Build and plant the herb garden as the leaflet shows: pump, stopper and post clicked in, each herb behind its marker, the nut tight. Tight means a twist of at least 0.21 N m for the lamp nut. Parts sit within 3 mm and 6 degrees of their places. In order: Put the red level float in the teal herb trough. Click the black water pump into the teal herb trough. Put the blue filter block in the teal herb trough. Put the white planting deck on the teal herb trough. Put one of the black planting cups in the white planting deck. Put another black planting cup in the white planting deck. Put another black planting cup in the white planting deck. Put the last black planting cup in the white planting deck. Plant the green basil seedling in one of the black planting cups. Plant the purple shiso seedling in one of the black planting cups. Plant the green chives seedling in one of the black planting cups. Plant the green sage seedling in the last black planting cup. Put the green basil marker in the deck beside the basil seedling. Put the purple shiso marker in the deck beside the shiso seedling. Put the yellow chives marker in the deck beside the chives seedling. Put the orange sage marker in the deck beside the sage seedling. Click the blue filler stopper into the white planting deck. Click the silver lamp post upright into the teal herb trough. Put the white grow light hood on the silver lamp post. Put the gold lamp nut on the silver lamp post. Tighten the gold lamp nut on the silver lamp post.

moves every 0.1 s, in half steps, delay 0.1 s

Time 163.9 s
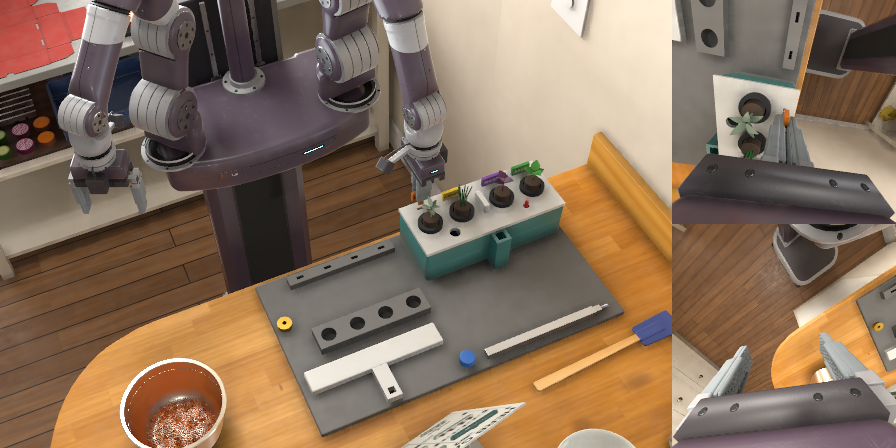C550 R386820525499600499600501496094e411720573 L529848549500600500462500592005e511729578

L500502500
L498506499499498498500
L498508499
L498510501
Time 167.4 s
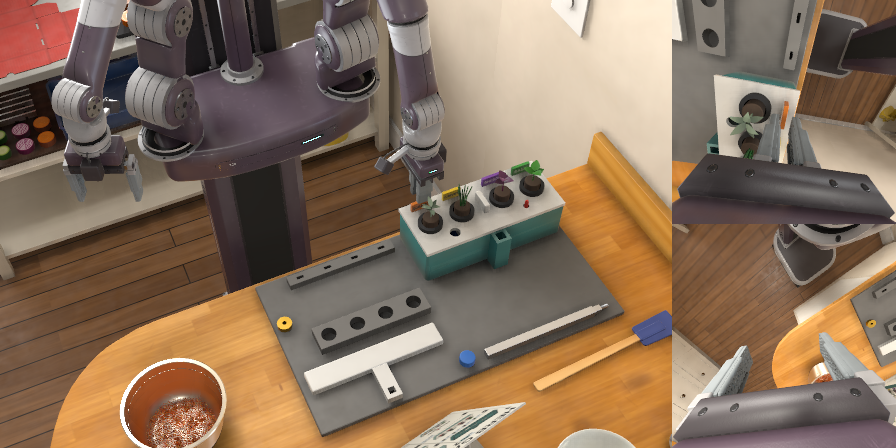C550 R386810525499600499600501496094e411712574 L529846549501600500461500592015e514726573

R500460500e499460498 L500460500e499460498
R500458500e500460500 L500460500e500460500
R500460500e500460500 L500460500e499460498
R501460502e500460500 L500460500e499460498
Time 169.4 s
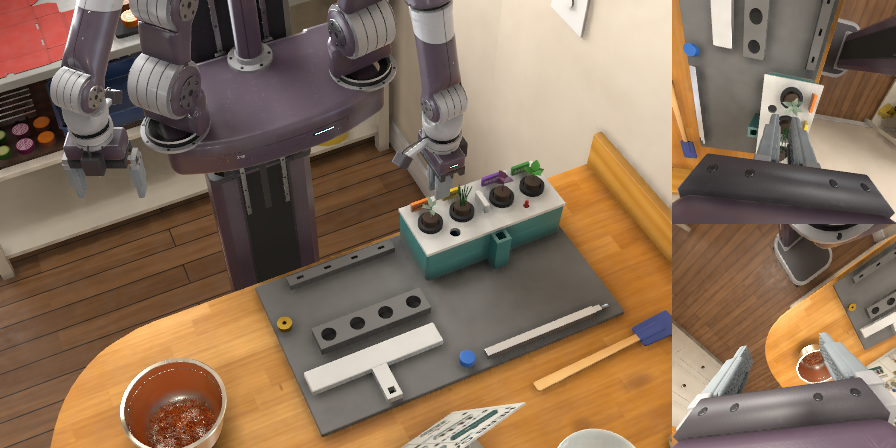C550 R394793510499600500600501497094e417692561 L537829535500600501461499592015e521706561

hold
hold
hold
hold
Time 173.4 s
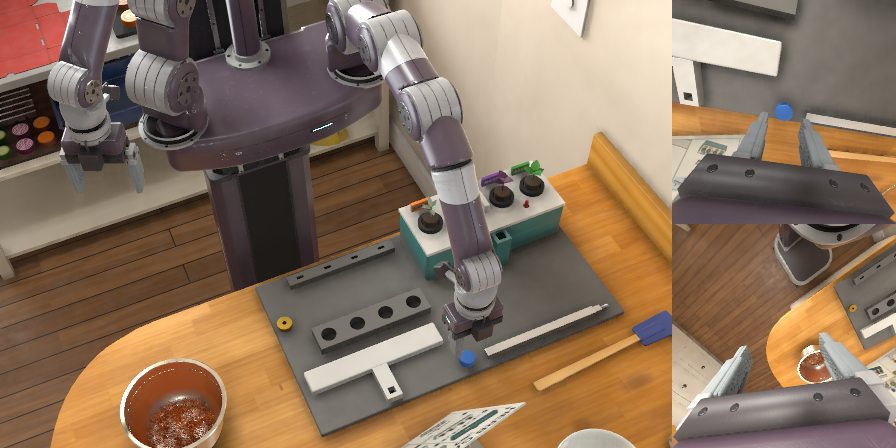C550 R392793513499600499600501496094e417692561 L546866473500600500592500539043e529760520

hold
L501498502
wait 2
L500522500
L501546498
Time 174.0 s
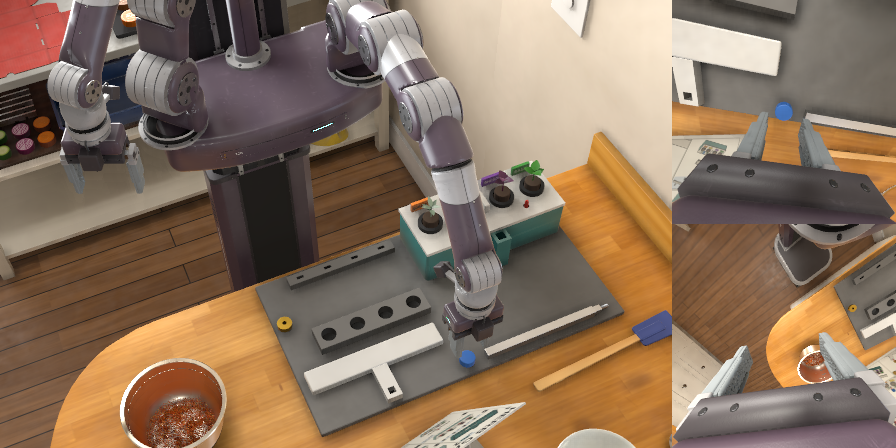C550 R392793513499600499600501496094e417692561 L546866473500600500592500539043e529760520

L501550498
L500542500498498499500
L499526502
L499510502
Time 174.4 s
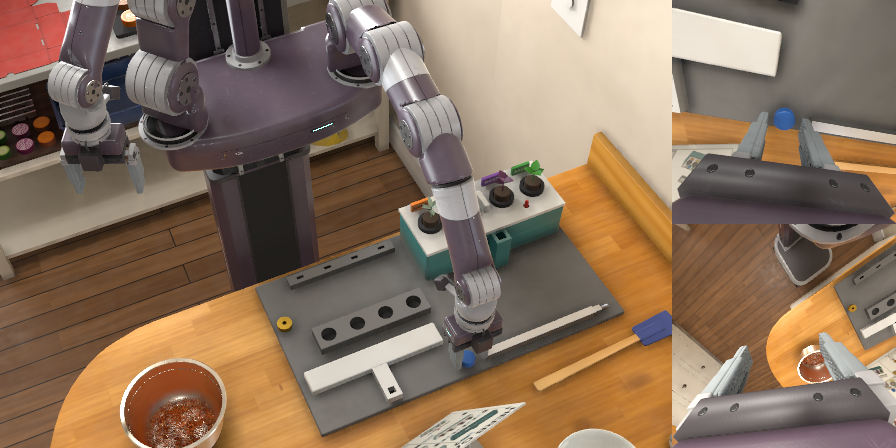C550 R392793513499600499600501497094e417692561 L546876472500600500592500539043e529769519

hold
hold
L501500502500500500460
L501500502500500500460
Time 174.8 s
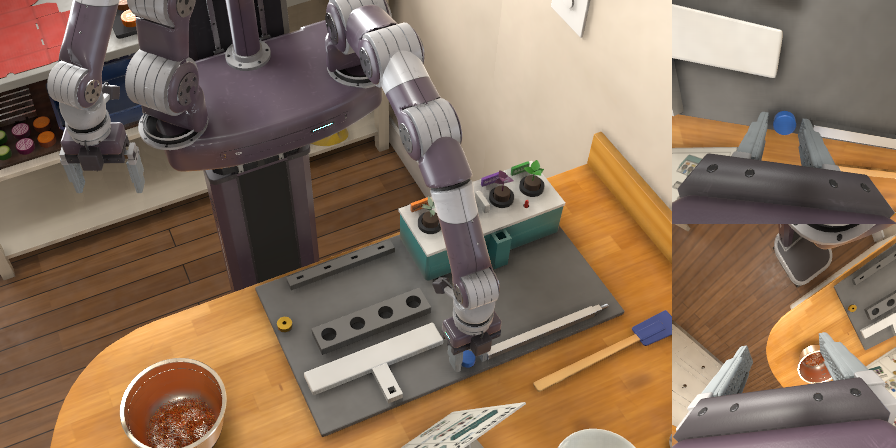C550 R392793513499600499600501496094e417692561 L546878472500600499592500539043e529770519

L501498502500500500460
L501496502500500500490
L500496506500500500490
L498486525500500500490
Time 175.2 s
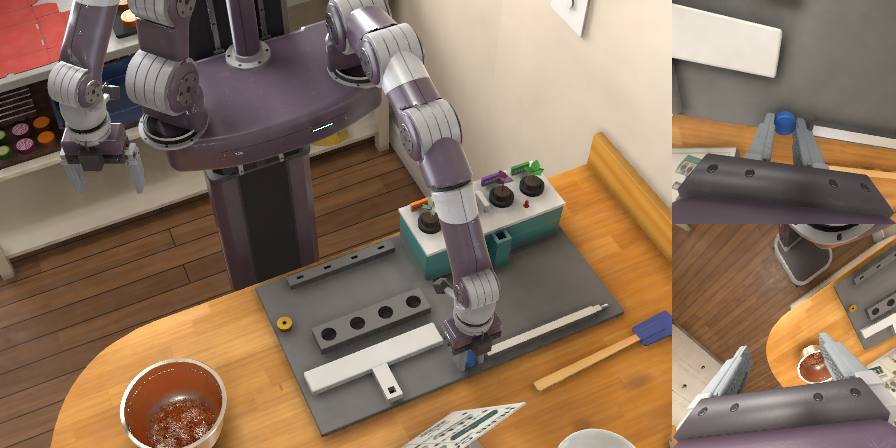C550 R392793513499600499600501496094e417692561 L546878472500600499592500539027e529770519

L498472548
L498458571
L498450587
L498448594
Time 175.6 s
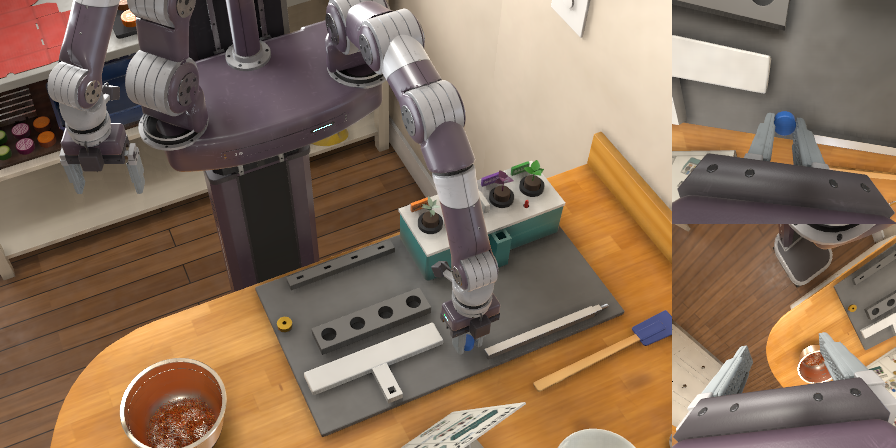C550 R392793513499600499600501496094e417692561 L546873481501600498592500539027e530759522

L496448594
L496448594
L498448594
L498450594
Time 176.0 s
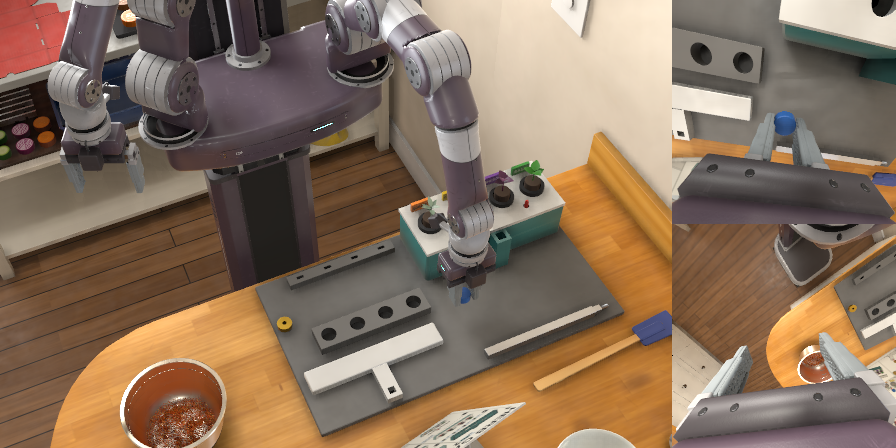C550 R392793513499600499600501496094e417692561 L546862500501600498592500539027e532742530

L498452594
L497456592
L496462588
L498476577
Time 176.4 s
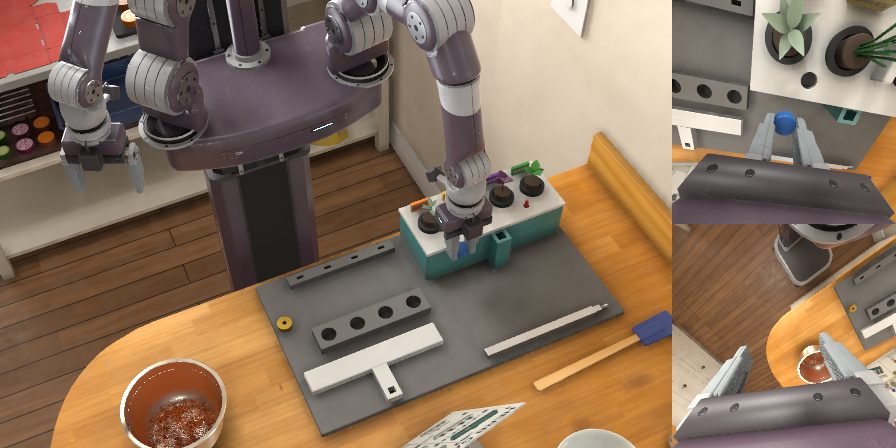C550 R392793513499600499600501496094e417692561 L546852520501600498592500540027e533728541

L497490561
L499510535
L501524512
L501520502
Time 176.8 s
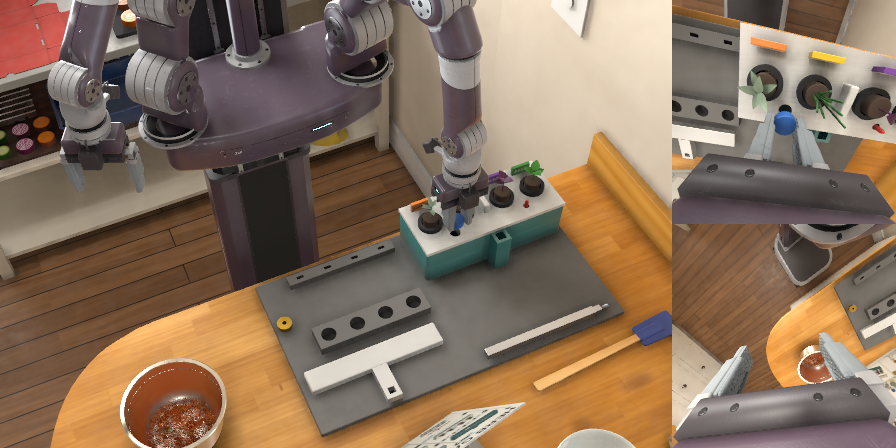C550 R392793513499600499600501496094e417692561 L546849532500600499592500540027e535724548

hold
hold
hold
hold
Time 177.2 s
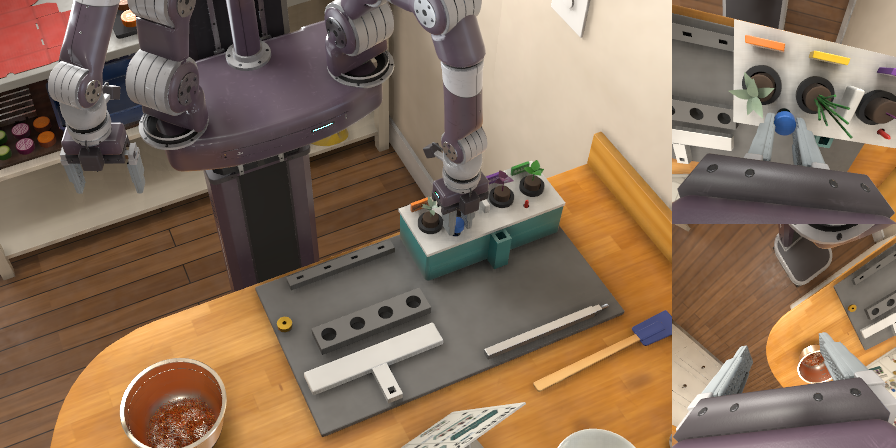C550 R392793513499600499600501496094e417692561 L546852532500600499592500540027e536727546

L499502502500502500500
L498506501502502501500
L498510501
L498510501
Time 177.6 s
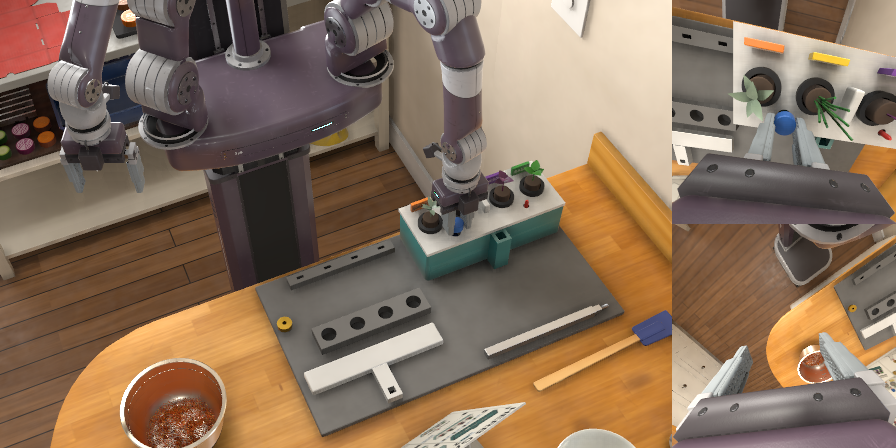C550 R392793513499600499600501496094e417692561 L545853533500600500592500539027e536727546

L499510502
L501508502
L501508502
L498510501
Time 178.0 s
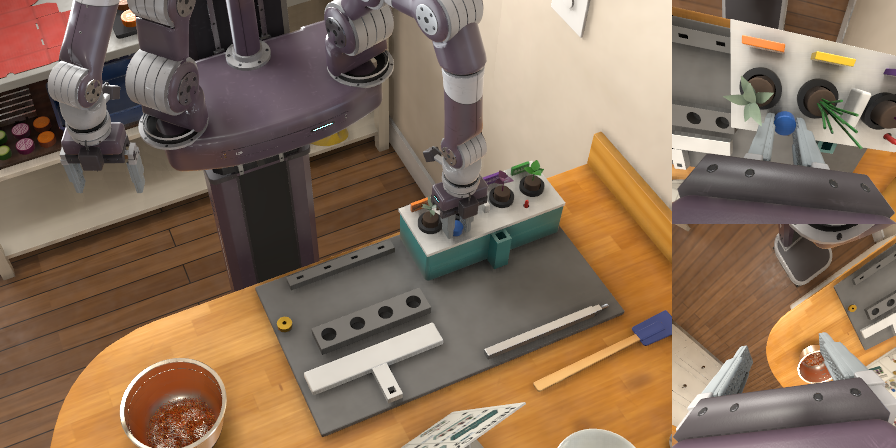C550 R392793513499600499600501496094e417692561 L545855533500600500592500539027e537729545

L498510501
L498512501
L499516502
L499520502
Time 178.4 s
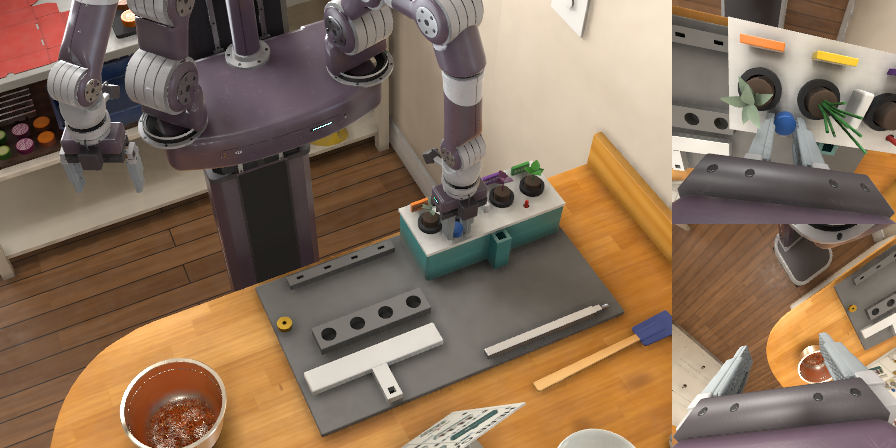C550 R392793513499600499600501496094e417692561 L545856533500600500592500539027e537730544

hold
L502500499500500500500
hold
hold
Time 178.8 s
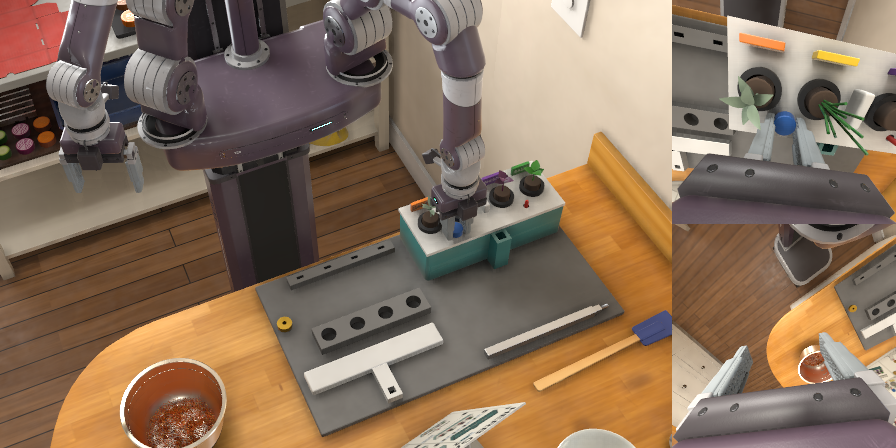C550 R392793513499600499600501496094e417692561 L545856533501600500592499539027e537731544

hold
hold
hold
L499498502501500502500
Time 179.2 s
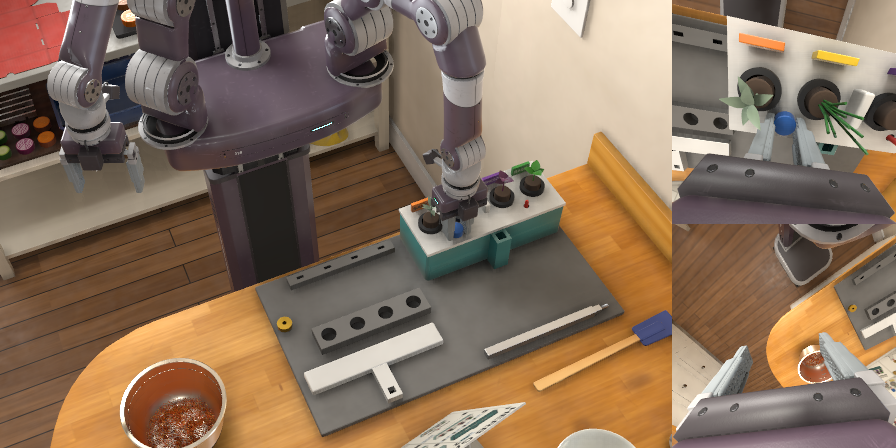C550 R392793513499600499600501496094e417692561 L546856532501600500592499539027e537731544

L499496502
hold
hold
hold
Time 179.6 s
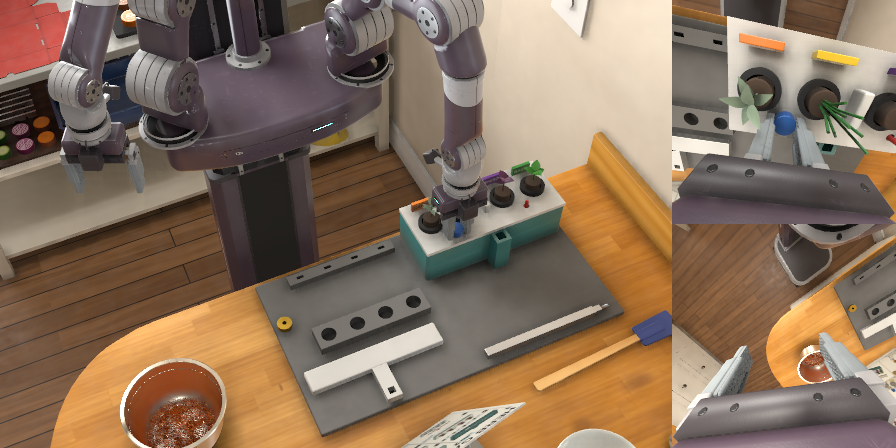C550 R392793513499600499600501496094e417692561 L546856532500600500592500539027e537730544

hold
hold
L498498501500500500510
hold
hold
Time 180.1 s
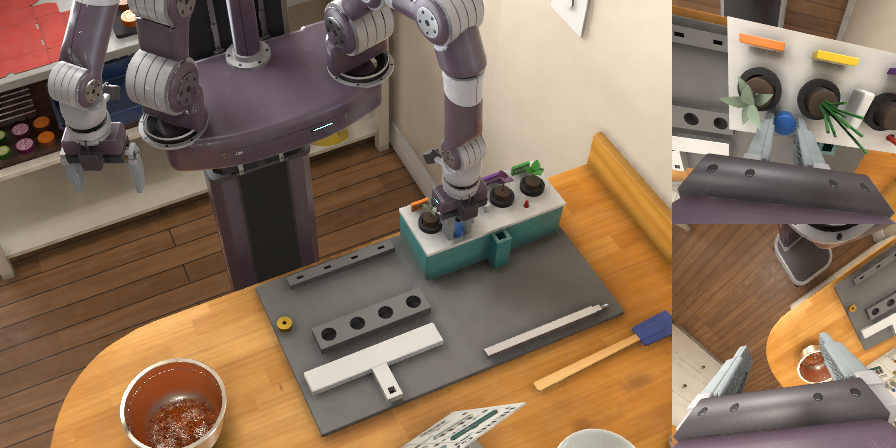C550 R392793513499600499600501496094e417692561 L546856532500600500592499539037e537730544

L499498502
L502486499
L508466492
L512462489501496502496
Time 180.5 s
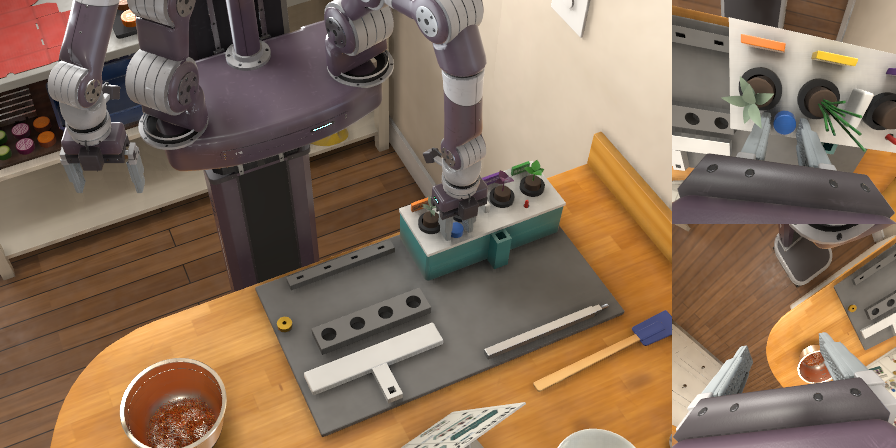C550 R392793513499600499600501496094e417692561 L546855532500600500592500539037e537729545

L513474486501492502500
L513488486499484504500
L515494486500472506500
L520496480500466506500
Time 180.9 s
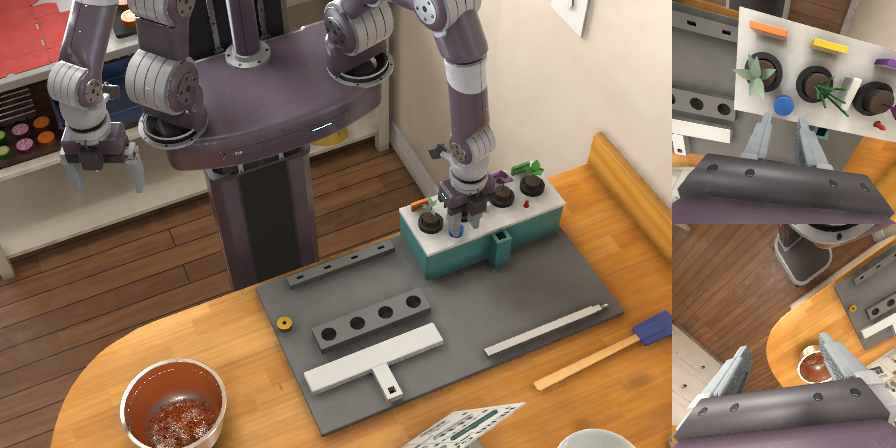C550 R392793513499600499600501496094e417692561 L548849529498600500589501545033e536725547

L526496473500466506500
L529498470500466506500
L531498467500466506500
L533498467500466506500
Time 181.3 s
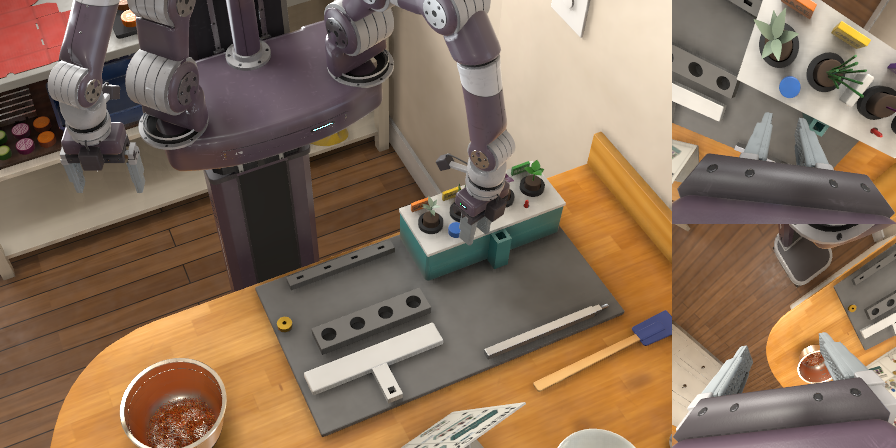C550 R392793513499600499600501496094e417692561 L554849524493600499575505566033e540727546

L531496467500466506500
L531496467500466506500
L531496469500466506500
L531498469500464506500
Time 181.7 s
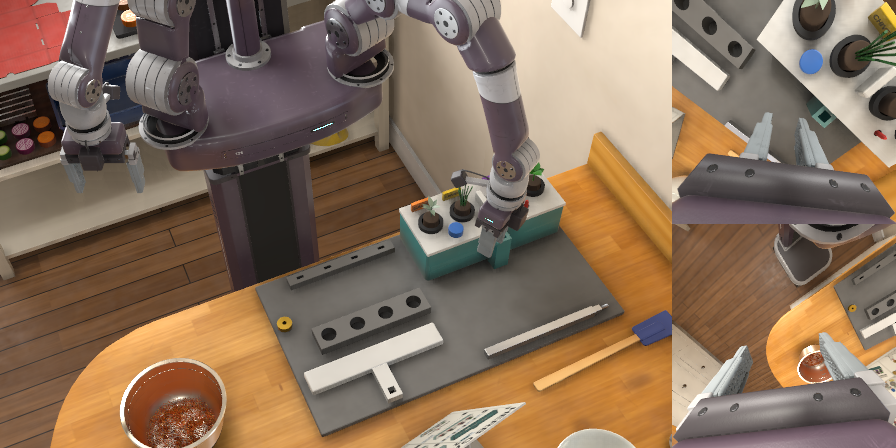C550 R392793513499600499600501496094e417692561 L561849516489599497555508583033e544731544

L531496467500464506500
L531496467500466506500
L531496467499466504500
L531498467499466504500
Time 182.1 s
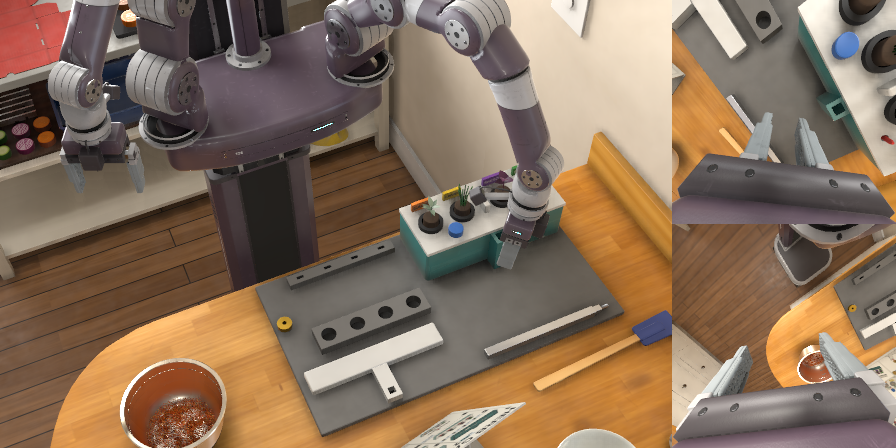C550 R392793513499600499600501496094e417692561 L567848509484599494531510594033e548735543

L531496467500466506500
L531496467498466507500
L531496467497466505500
L531496467499466504500
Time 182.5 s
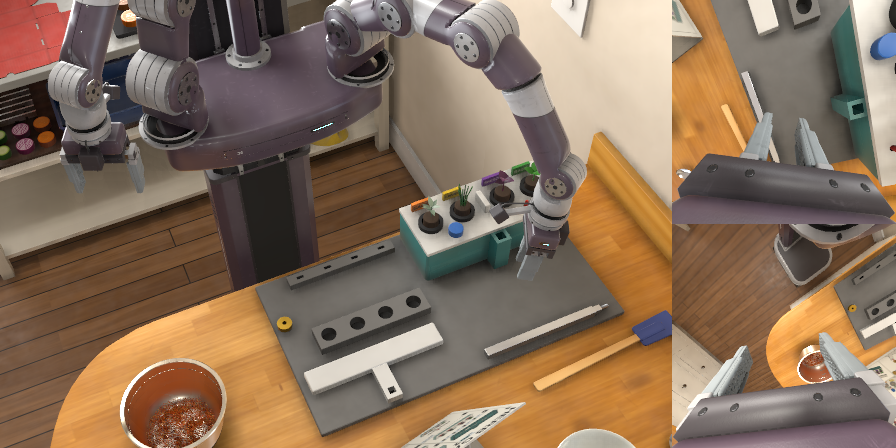C550 R392793513499600499600501496094e417692561 L574848501482598490505511599033e552741541

L531496467500464506500
L529496470500464506500
L524498475500466506500
L520498480499470504500
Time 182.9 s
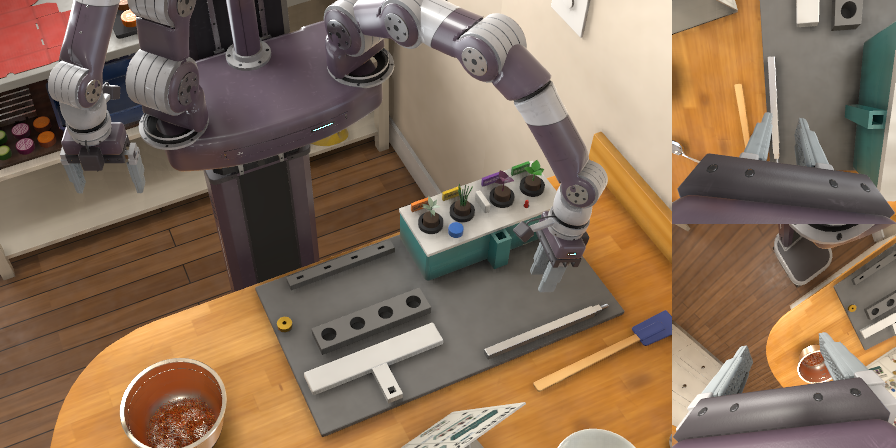C550 R392793513499600499600501496094e417692561 L581847494480597486479510597033e555747540

L513498486499478502500
L511504487498486501500
L511514487498494501500
L510514489
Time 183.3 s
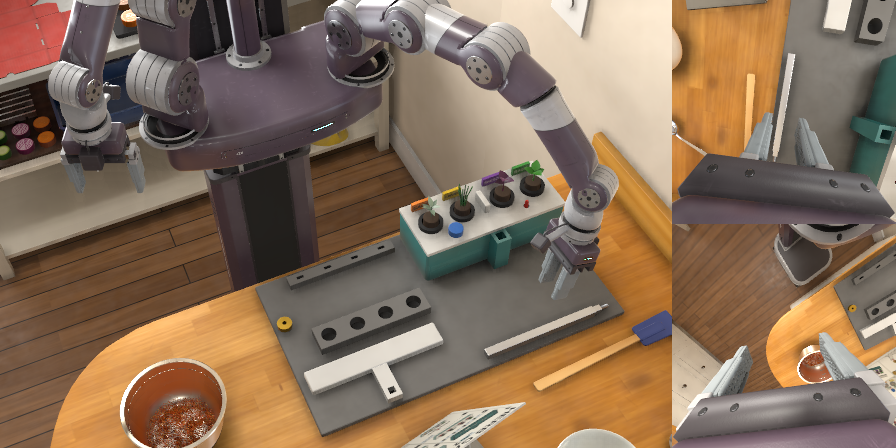C550 R392793513499600499600501496094e417692561 L585848490480596482462509592033e557751540

hold
L500500500
hold
hold
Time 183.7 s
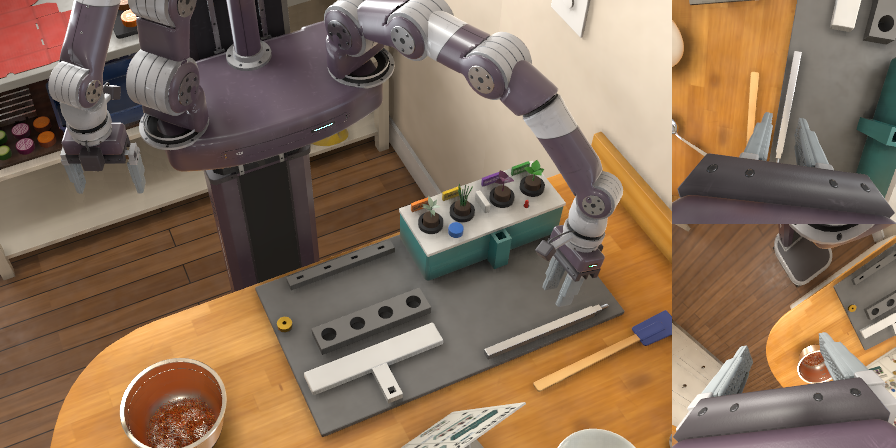C550 R392793513499600499600501496094e417692561 L586850488480596481461510592033e557754539

hold
hold
hold
hold
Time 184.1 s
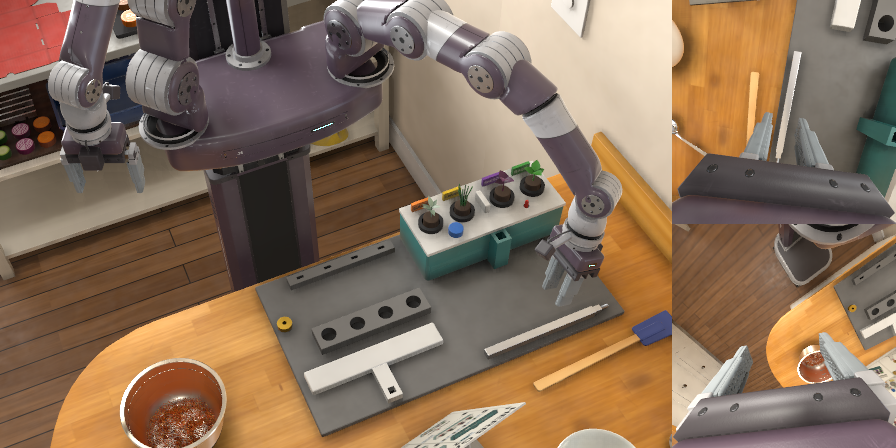C550 R392793513499600499600501496094e417692561 L586850488480596481462510592033e557754539

hold
L497520503
L497546503
L498570501
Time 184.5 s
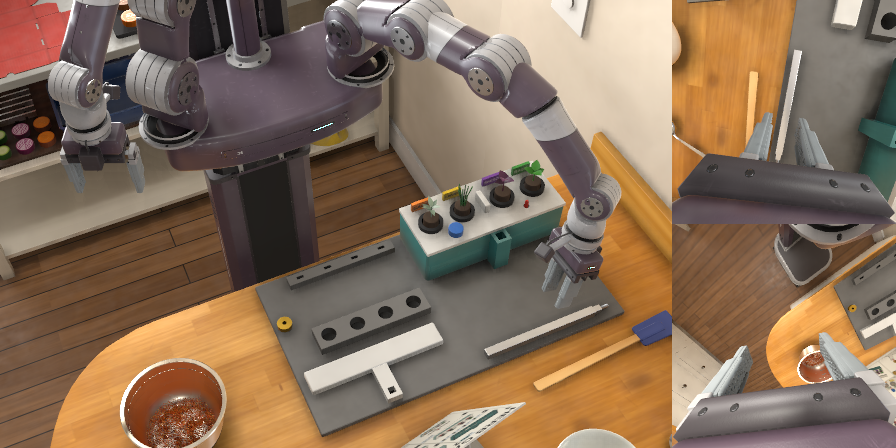C550 R392793513499600499600501496094e417692561 L586853489480596481462510592033e557755539

L500582500
L499586502
L499580502
L499558502499498498500
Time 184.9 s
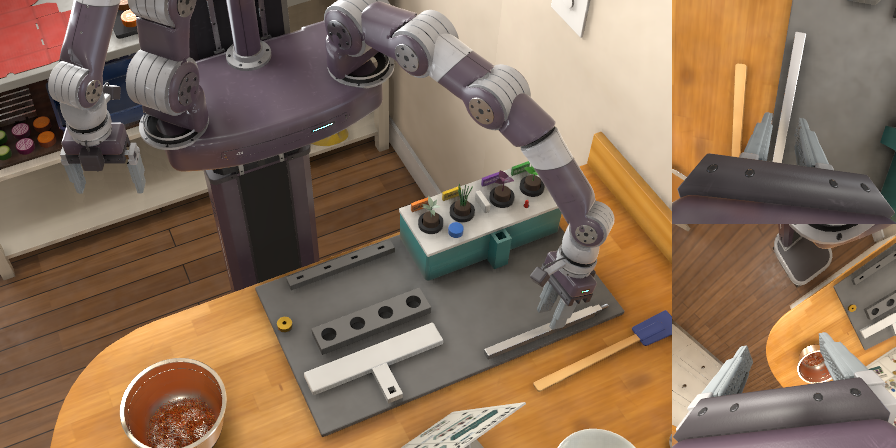C550 R392793513499600499600501497094e417692561 L586871488480596482462509592033e559771538

L499538502
L500520500
L498508501
L498502501
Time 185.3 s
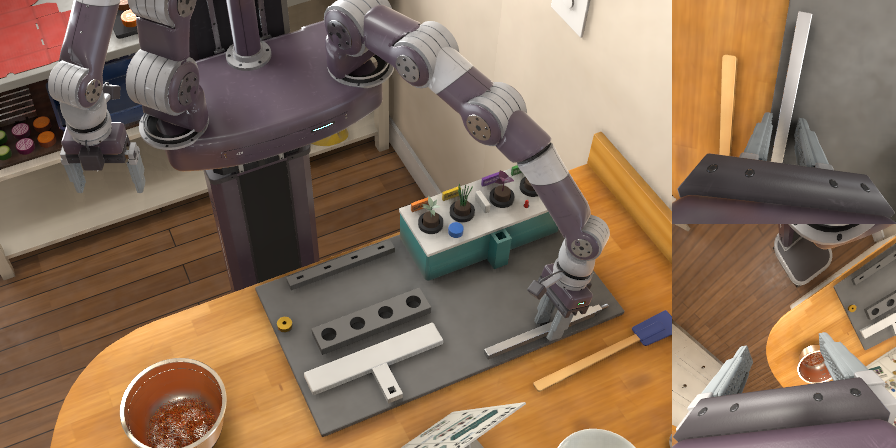C550 R392793513499600499600501496094e417692561 L586879489480596482461509592033e558781538

hold
hold
L499496502500500500466
hold
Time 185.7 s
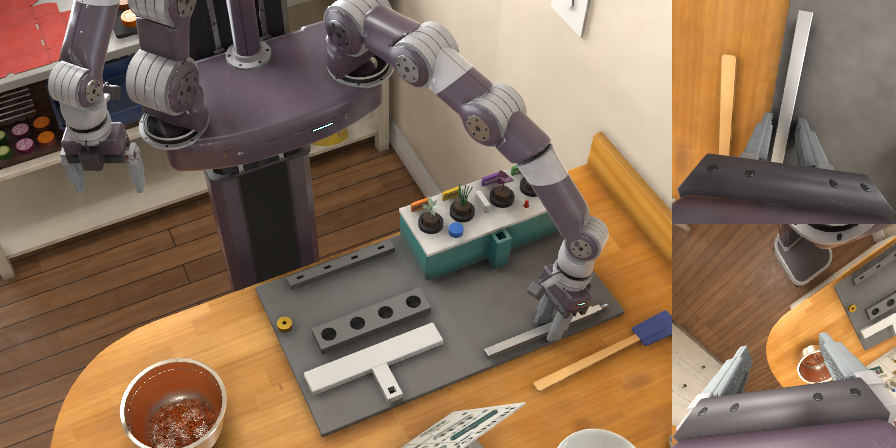C550 R392793513499600499600501496094e417692561 L586879489480596482461510592033e558781538

hold
hold
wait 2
L498470501500502500500
L494440502
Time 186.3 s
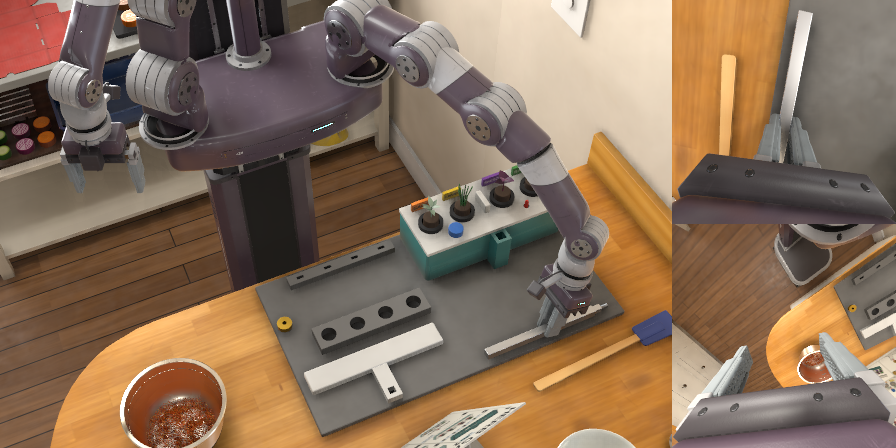C550 R392793513499600499600501496094e417692561 L586879489480596482461509592015e558781538

L481414507499500498500
L465404515501500496500
L447404520503498487500
L436412525505498480500
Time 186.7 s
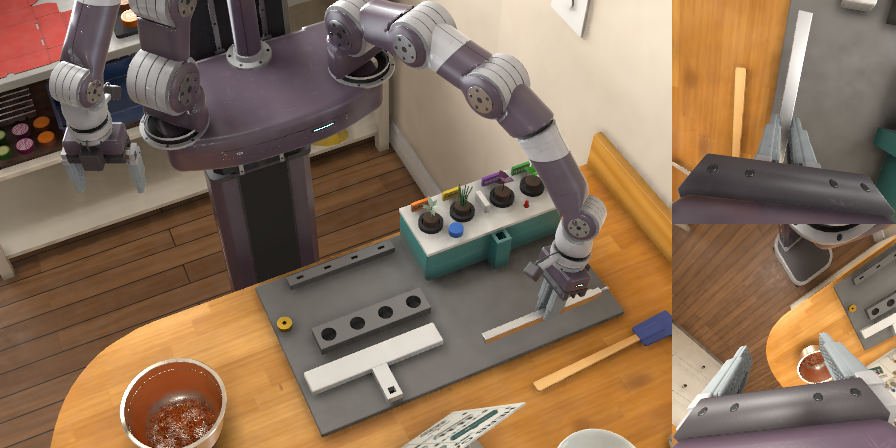C550 R392793513499600499600501496094e417692561 L583864490483597481461511592015e557761538

L429418529507498478500
L427424530505496478500
L430430527503496481500
L440438524504498482500
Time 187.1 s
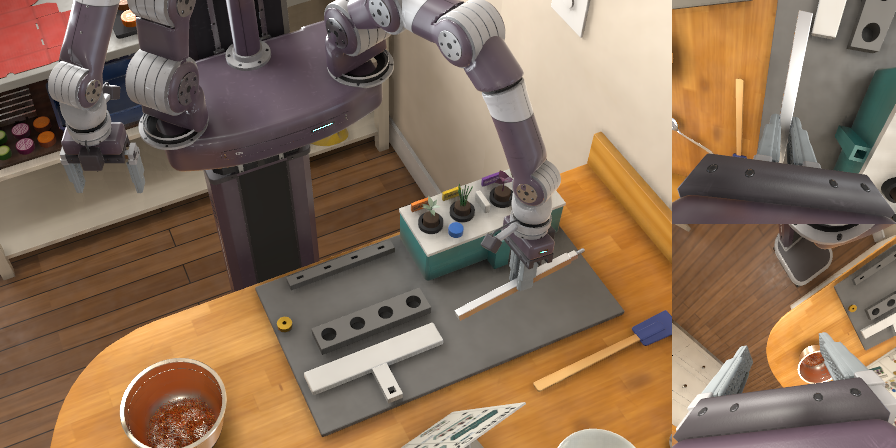C550 R392793513499600499600501496094e417692561 L569846495500599483461515591015e543734539

L458452519500498485500
L474468511493498489500
L485474506482496488500
L493474504474496486500
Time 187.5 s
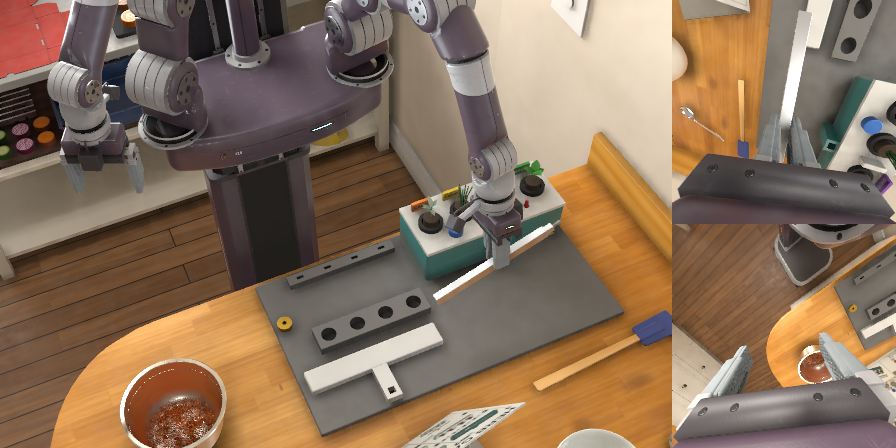C550 R392793513499600499600501496094e417692561 L560836499511598482461521590015e533722543

Re500498500 L495476505472496487500e471492547
L497478505476496486500
L497478505476496486500
L496478507473496484500
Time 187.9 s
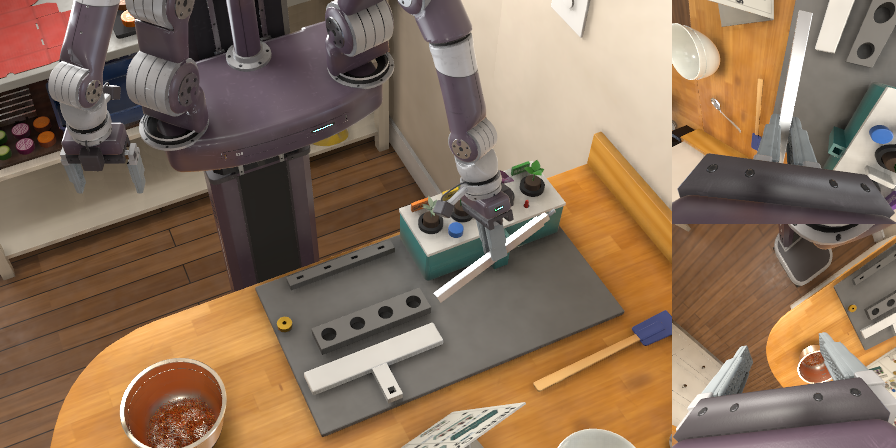C550 R392793513499600499600501496094e417692561 L559831499522591464462542582015e526720552

Re500498500 L499482513473496482500e447546582
L496480509471496483500e469516546
Re499500498 L490482503476496486500e490488509
Re501502502 L490488501496496486500e496474478
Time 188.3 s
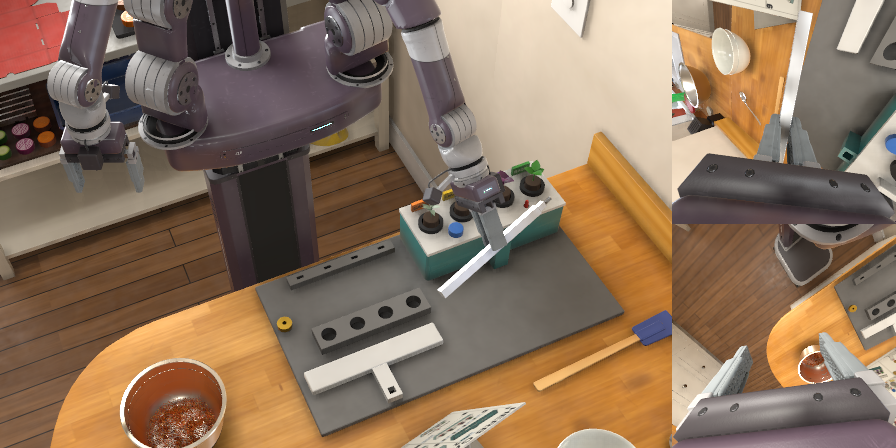C550 R392793513499600499600501496094e417692561 L559827501534578447466563570015e516728568

L493496504516492483500
L491498506526490481500
L490500509530490480500
L490498509530490480500
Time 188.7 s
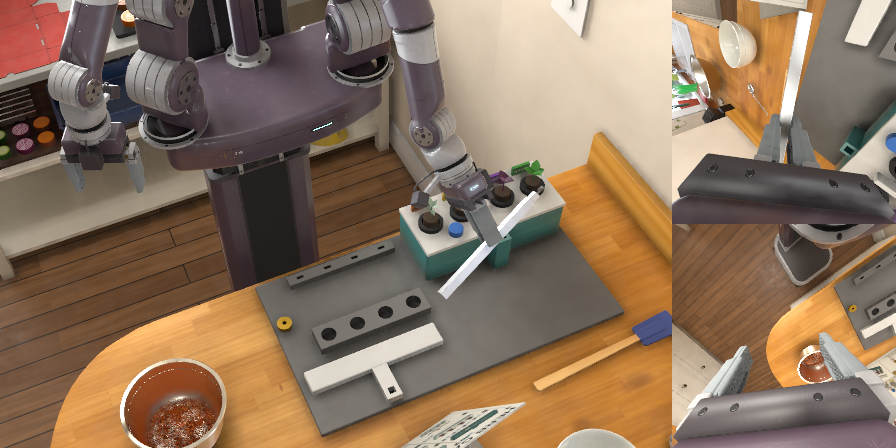C550 R392793513499600499600501496094e417692561 L557825501546575454470563572015e516721560

L488498509530490480500
L488498509530488480500
L488496509528488480500
L490496509527490478500
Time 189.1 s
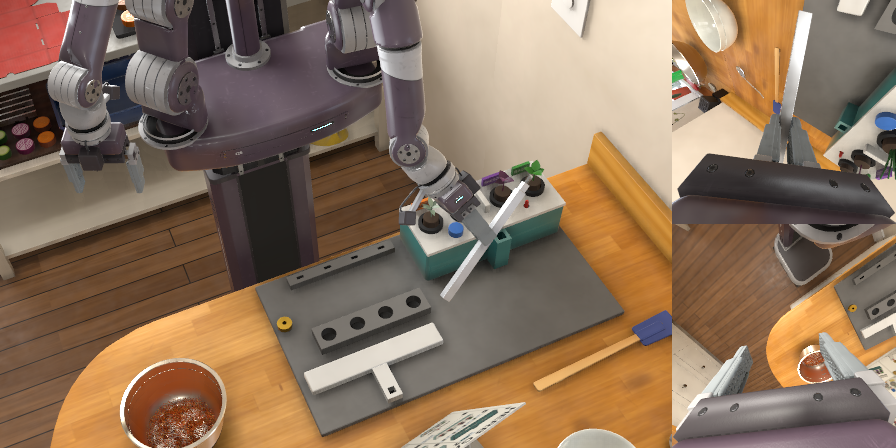C550 R392793513499600499600501496094e417692561 L555824503561575474473550582015e512718547

L490494509527490478500
L488494509528490480500
L488494509528490480500
L489492507527490478500
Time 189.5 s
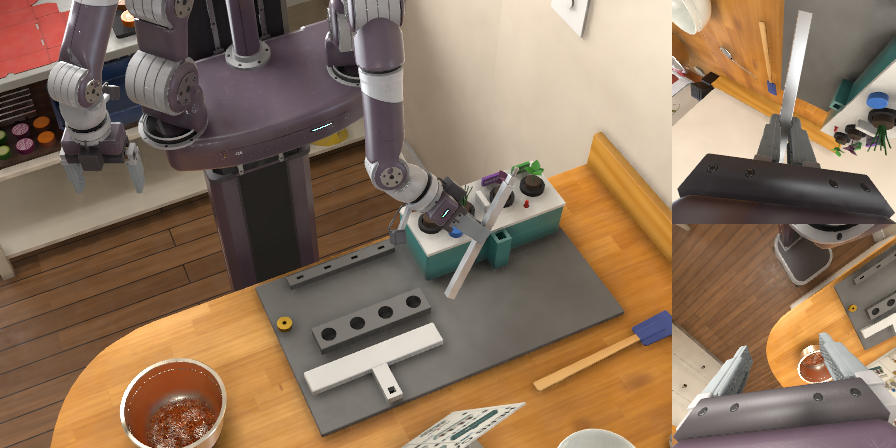C550 R392793513499600499600501496094e417692561 L552823505573568495473536589015e507721538

L489492507526490481500
L489492507521492484500
L493494506515494488500
L497496505509496494500
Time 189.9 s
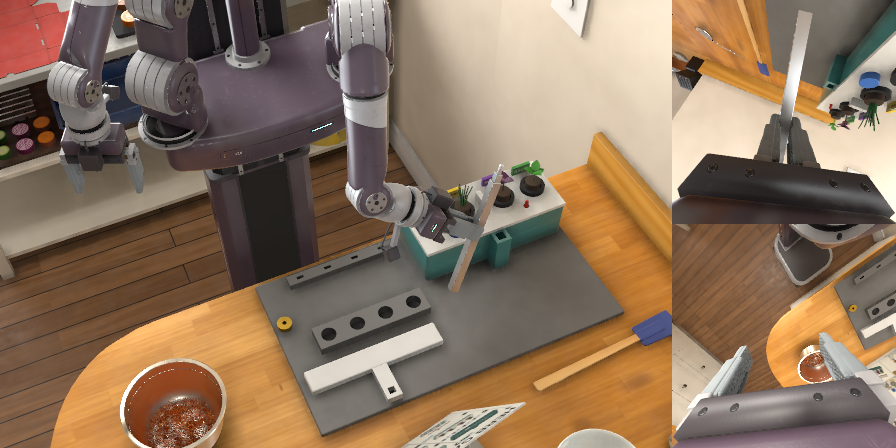C550 R392793513499600499600501496094e417692561 L550822506582557512470523593015e502727531

hold
hold
hold
hold
L503500503
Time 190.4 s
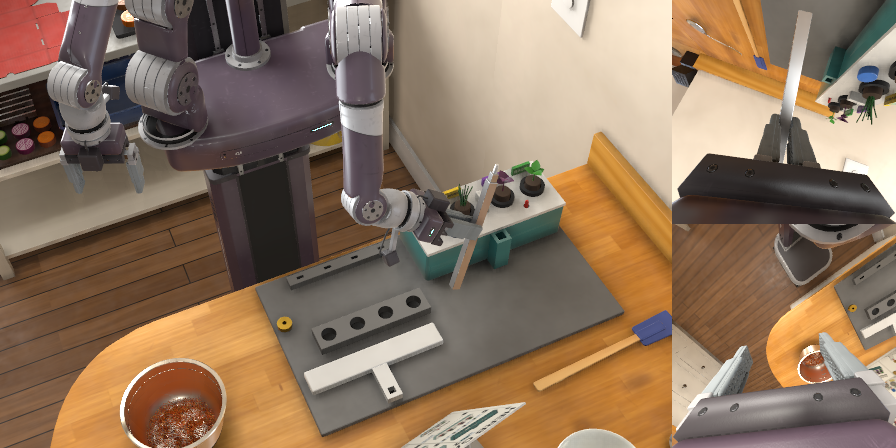C550 R392793513499600499600501496094e417692561 L550821506583554516469520593015e501729530

hold
hold
hold
L518496528508498492500
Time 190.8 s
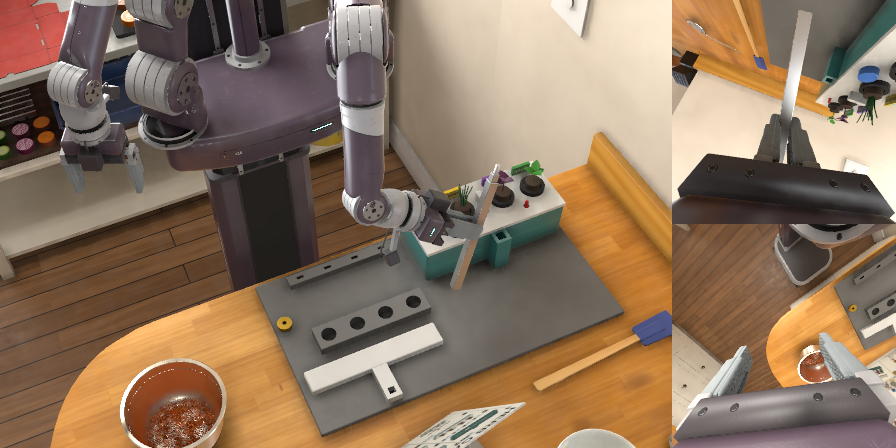C550 R392793513499600499600501496094e417692561 L550822507583554516469520593015e502729530

L538492556517494485500
L548490574524490481500
L552490579527490478500
L548492574527490478500
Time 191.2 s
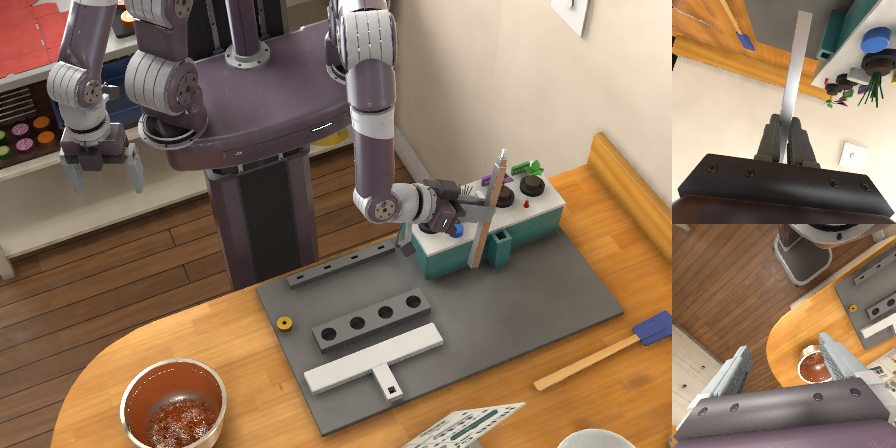C550 R392793513499600499600501496094e417692561 L558820518587542526466511594015e505731529

L542494564525490479500
L532498550519492485500
L522504536510496491500
L512518524
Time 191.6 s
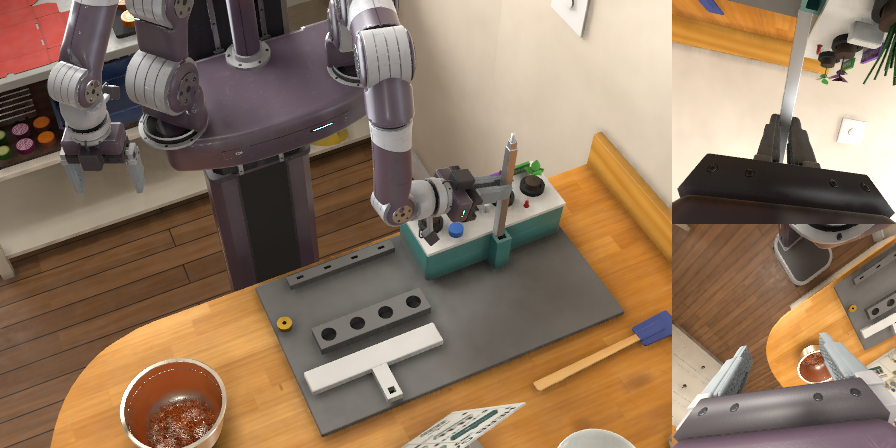C550 R392793513499600499600501496094e417692561 L566820530589526537462501592015e511737527

L506526513
L502518506
hold
hold
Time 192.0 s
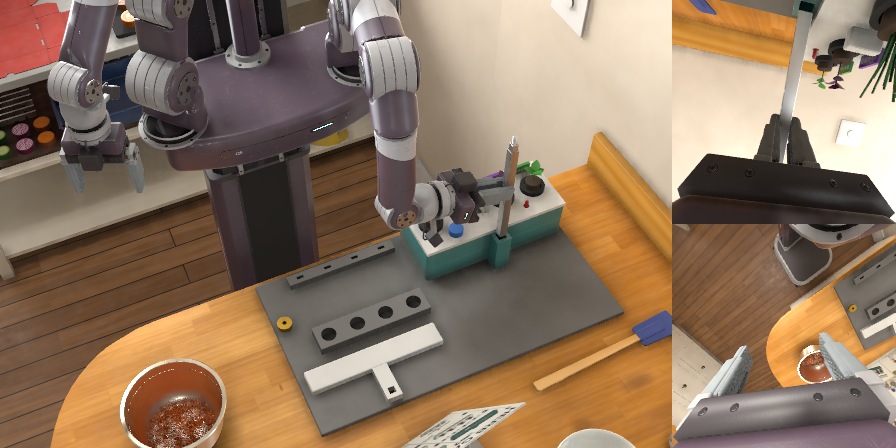C550 R392793513499600499600501496094e417692561 L568824532589525537461500592015e513742525

hold
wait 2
L499504502
L499508504502498499500
L501510504
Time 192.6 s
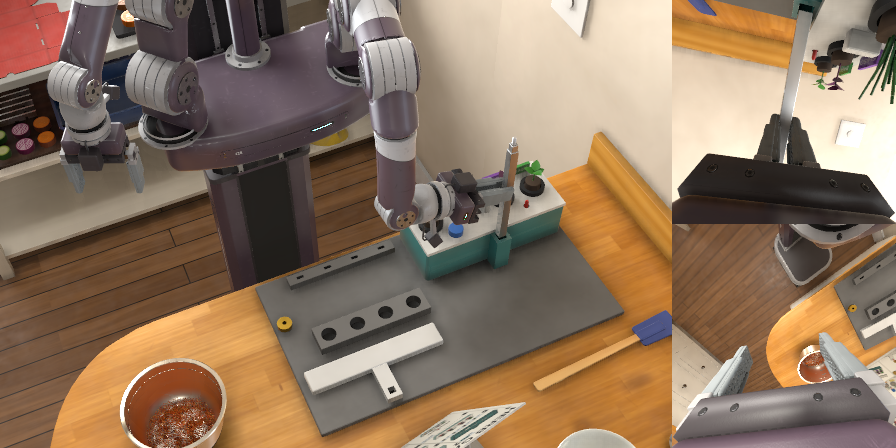C550 R392793513499600499600501496094e417692561 L567825532589525537461500592015e513742525

L501508502
L499508502
L499510502
L501510502
